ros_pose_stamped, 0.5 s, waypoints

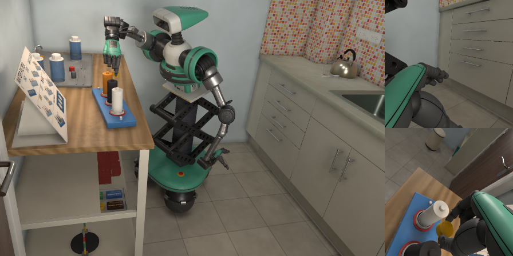R 581 156 1045, 2 0 -100, 46 89 1, 13, tips 15 29 124, 15 68 125, 6 45 62, -10 42 56, -22 41 51. L -113 350 433, -77 32 -55, 60 63 -48, 96, tips 15 12 123, 21 -106 124, 4 -106 125, -13 -107 122, -28 -104 102. Base. Camera 1283 1383 1532, -63 -62 -47, -74 66 12
right_pose: {position: {x: 0.5805, y: 0.1559, z: 1.0449}, orientation: {x: 0.236, y: 0.972, z: 0.003, w: 0.007}}
right_gripper: {position: 0.0131}
right_thumb: {thumb_x: 0.0151, thumb_y: 0.0286, thumb_z: 0.1242}
right_index: {index_x: 0.0151, index_y: 0.0685, index_z: 0.1254}
right_middle: {middle_x: 0.0063, middle_y: 0.0451, middle_z: 0.0624}
right_ring: {ring_x: -0.0100, ring_y: 0.0421, ring_z: 0.0561}
right_little: {little_x: -0.0218, little_y: 0.0415, little_z: 0.0509}
left_pose: {position: {x: -0.1125, y: 0.3497, z: 0.4333}, orientation: {x: -0.424, y: -0.772, z: 0.053, w: 0.471}}
left_gripper: {position: 0.0960}
left_thumb: {thumb_x: 0.0151, thumb_y: 0.0120, thumb_z: 0.1231}
left_index: {index_x: 0.0211, index_y: -0.1057, index_z: 0.1242}
left_middle: {middle_x: 0.0040, middle_y: -0.1062, middle_z: 0.1253}
left_ring: {ring_x: -0.0125, ring_y: -0.1069, ring_z: 0.1215}
left_little: {little_x: -0.0281, little_y: -0.1044, little_z: 0.1022}
base: {forward: 0.0000, left: 0.0000, turn_left: 0.000}

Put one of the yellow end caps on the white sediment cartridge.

right_pose: {position: {x: 0.5815, y: 0.1575, z: 1.0440}, orientation: {x: 0.236, y: 0.972, z: 0.001, w: 0.007}}
right_gripper: {position: 0.0000}
right_thumb: {thumb_x: 0.0161, thumb_y: 0.0387, thumb_z: 0.1218}
right_index: {index_x: 0.0164, index_y: 0.0582, index_z: 0.1231}
right_middle: {middle_x: 0.0063, middle_y: 0.0443, middle_z: 0.0630}
right_ring: {ring_x: -0.0105, ring_y: 0.0416, ring_z: 0.0567}
right_little: {little_x: -0.0211, little_y: 0.0406, little_z: 0.0515}
left_pose: {position: {x: -0.1122, y: 0.3504, z: 0.4330}, orientation: {x: -0.424, y: -0.772, z: 0.054, w: 0.471}}
base: {forward: 0.0309, left: 0.0566, turn_left: 0.002}
